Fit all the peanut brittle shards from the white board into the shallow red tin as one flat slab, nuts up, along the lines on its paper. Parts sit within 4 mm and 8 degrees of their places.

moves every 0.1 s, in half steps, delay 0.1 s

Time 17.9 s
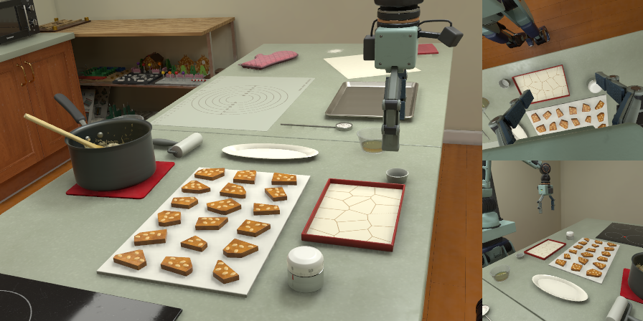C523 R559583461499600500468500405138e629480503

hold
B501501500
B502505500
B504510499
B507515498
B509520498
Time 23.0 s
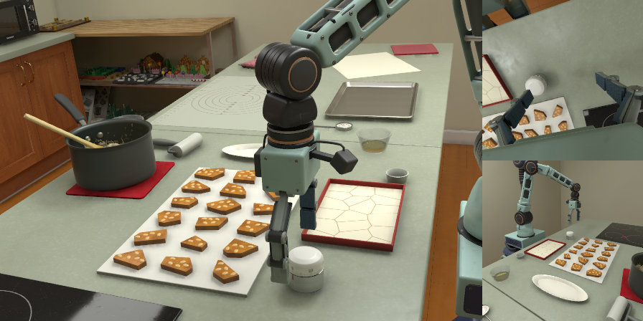C523 R509611423499600500463500407138e583511461

R404492559500508500500
R395500564500508500500
R394506566500508502500
R394510566500508502460
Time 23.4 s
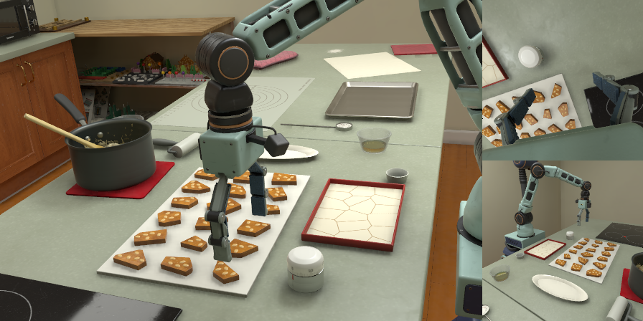C523 R490610434501600500459500409124e570516464

R397514564500508502460
R395518564502508502460
R393522563502508502468
R397526562502508502500
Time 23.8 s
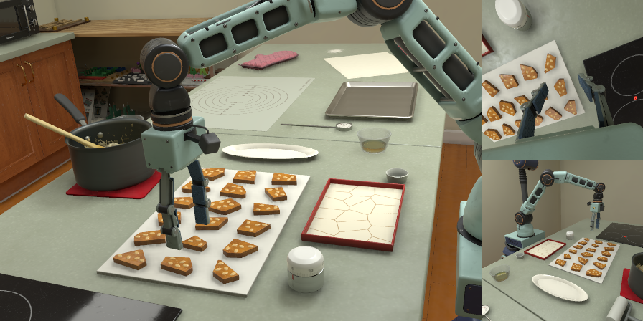C523 R464614450501600500452500412060e548531470

R397530564502508502500
R406532556500508502500
R419534546500506502500
R442530533502504502500
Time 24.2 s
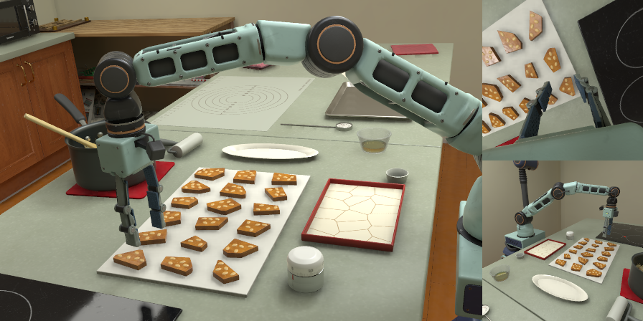C523 R444620463501600499447500415057e531553470

R461528520
R480518510
R493510503
hold
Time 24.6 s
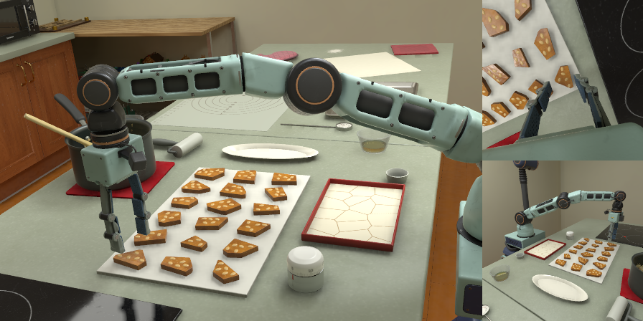C523 R439625466501600500447500415057e526563468

hold
hold
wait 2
R500502500
hold
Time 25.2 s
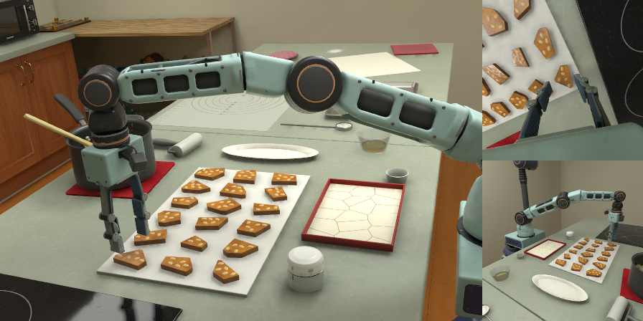C523 R439625466500600500447500415057e526562468

hold
hold
R500522500500500502500
R502542500
R502540500
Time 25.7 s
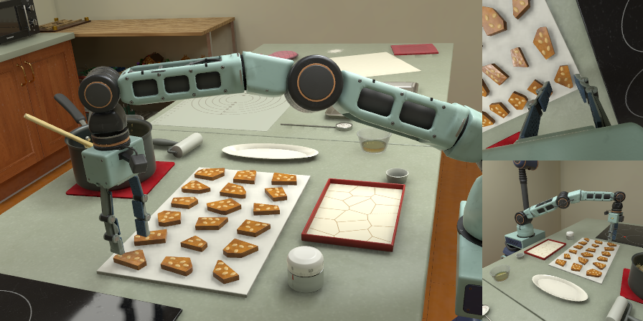C523 R439627466500600500447500415057e527561469

R500528500
R500516502
R500508502498498500484
hold
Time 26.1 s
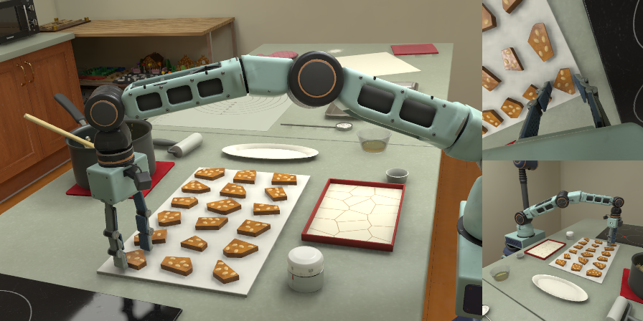C523 R439634466499600500447500415057e527561470

R500500500500500500500
hold
hold
hold
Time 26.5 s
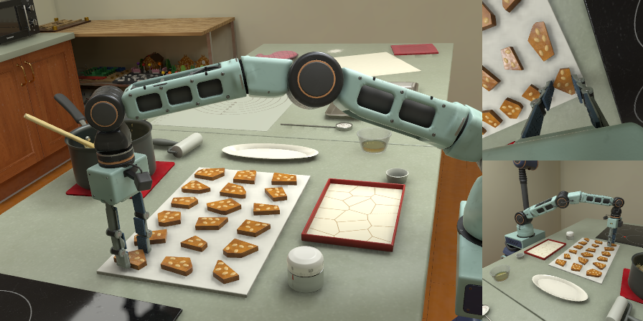C523 R439634466500600500447499415045e527561470

R500500500500500500495
hold
Re501496486
Re501494478
Re499494475
Re499496475
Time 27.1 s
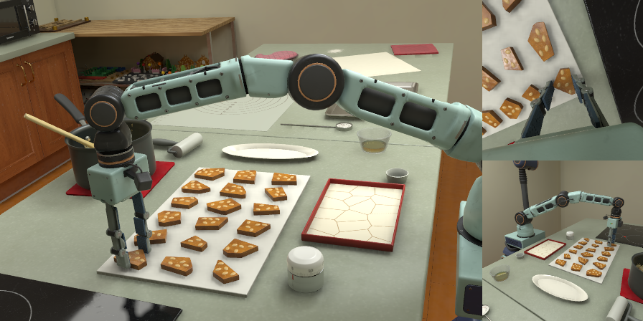C523 R439634466500600499447499415045e527560468

Re499498475
Re499498475
Re499500475
Re499502477
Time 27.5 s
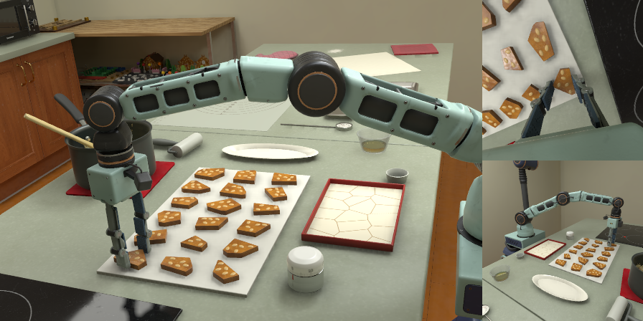C523 R439634466500600500447499415045e527560461

R500488500
R500472500
R519470506500498500500
R546480514500494500500
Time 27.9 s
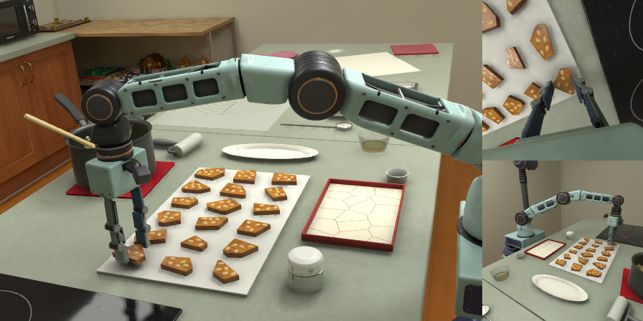C523 R439630466500600500448499415045e527559460

R575484520500490500500
R599488527500486500500e577392494
R612492530500484500500e584400497
R618496531500482498500e585414506
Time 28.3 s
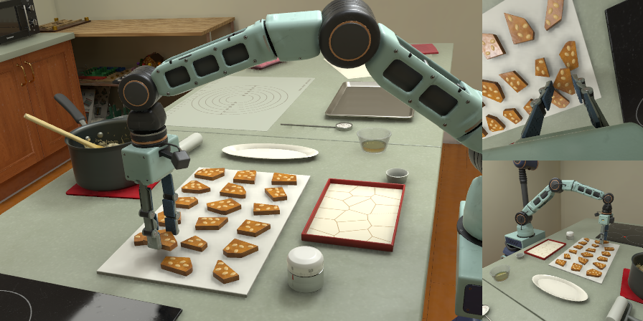C523 R457627471498600499455499411045e540539459

R618498533501482496500
R618498533501484496500
R616498531501484496500
R618498531501482496500
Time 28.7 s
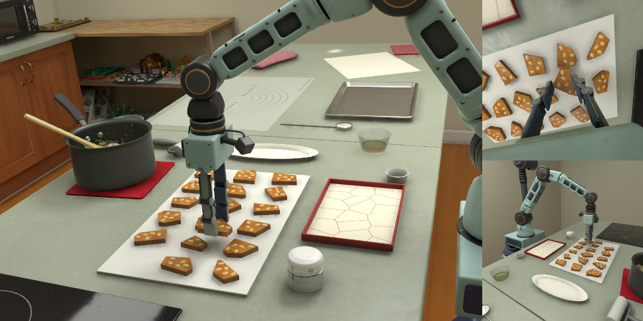C523 R482627478498600499467499406045e559522461

R616500531500482498500
R614502530500484498500
R618502533501484496500
R618502533501482496500
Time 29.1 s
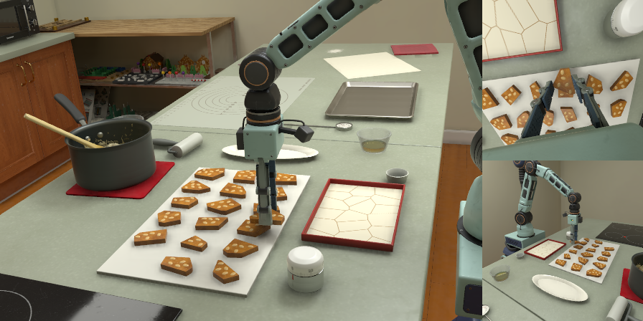C523 R511627486498600500482500402045e583511464

R618504533500482498500
R616504533500484498500
R606504529498486498500
R593506526500486498500
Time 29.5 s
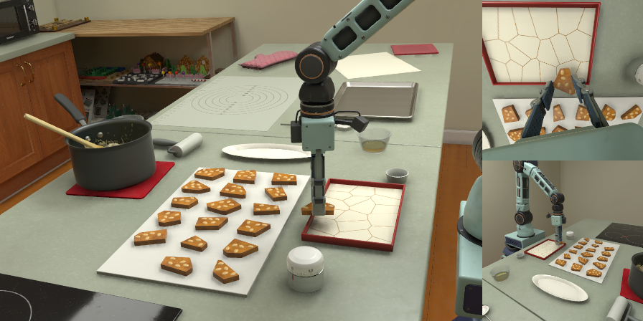C523 R536628493498600499494499400045e602507463

R570508519501490496500
R548508514501494496500
R527508510500496498500
R511508504
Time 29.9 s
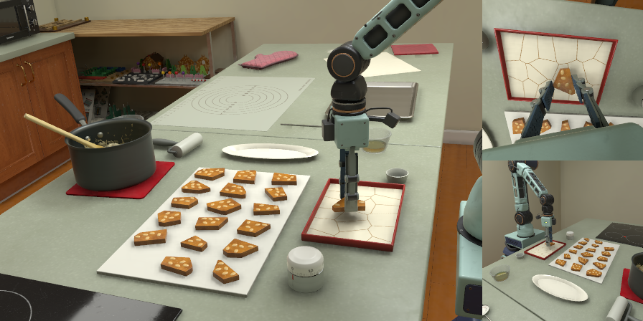C523 R547629496499600500500500400045e609507462

R502506500
hold
hold
hold
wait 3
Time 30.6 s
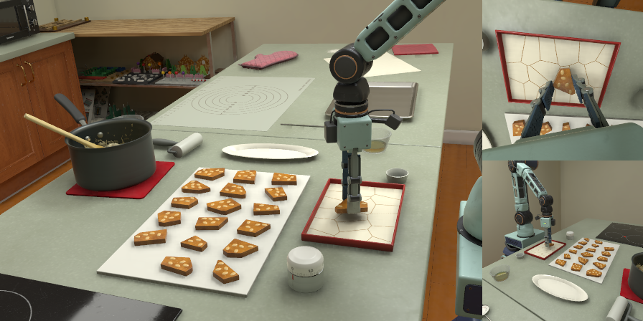C523 R548630496499600500500500400045e609507462

R500502498500498500500
R500504498
R500510498
R500514500
R498516500
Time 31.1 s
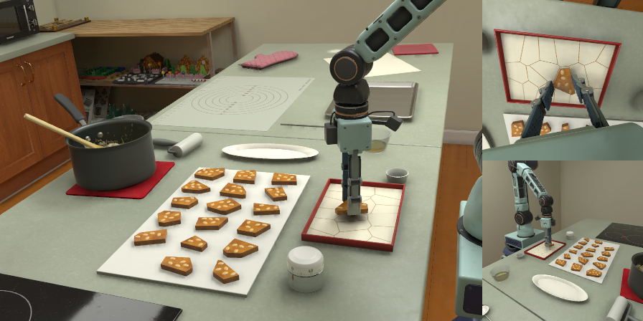C523 R548631496500600500501500400045e608507463

R500516500
R500510500
hold
hold
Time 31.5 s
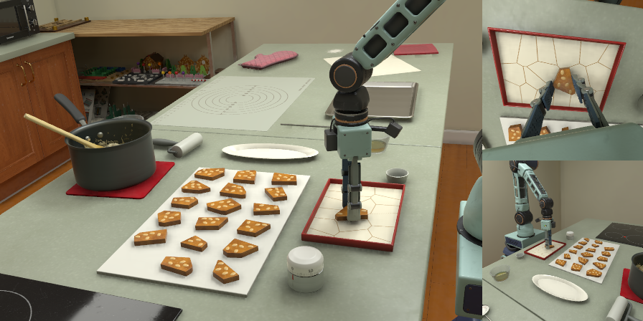C523 R547634496500600500501500400045e605507463

R500500500500498500510
R500500500500498500508
hold
hold
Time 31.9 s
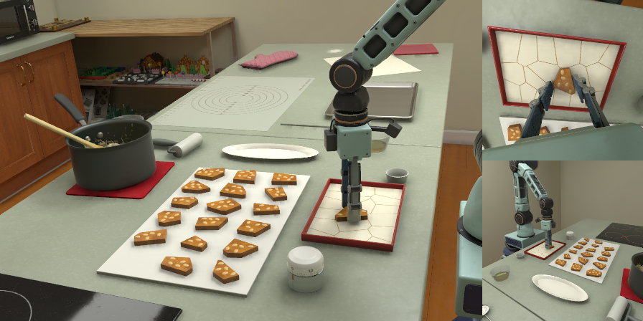C523 R547634496499600500502500400054e605507463

R500496500
R500484500
R496472499500502500500
R477470495500508498500
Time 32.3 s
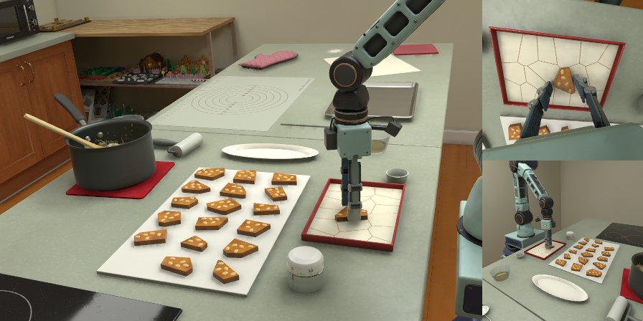C523 R547633496499600500502500400054e607507463

R451474492500514500500
R423478486500520500500
R406480482500526500500
R398486481500528500500
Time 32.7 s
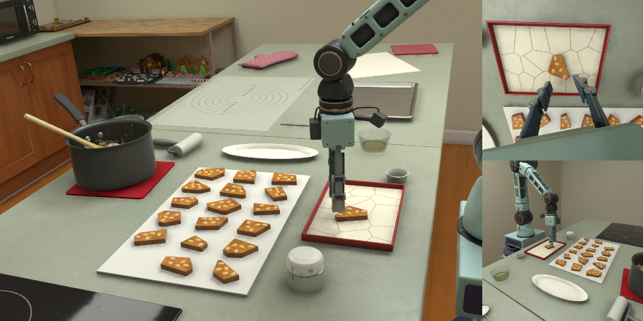C523 R537627494500600500492500400053e603507463

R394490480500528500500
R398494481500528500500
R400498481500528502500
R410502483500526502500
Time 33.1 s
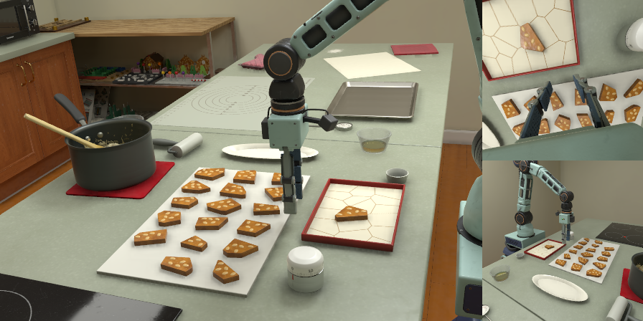C523 R512624489501600500468501405053e581511465

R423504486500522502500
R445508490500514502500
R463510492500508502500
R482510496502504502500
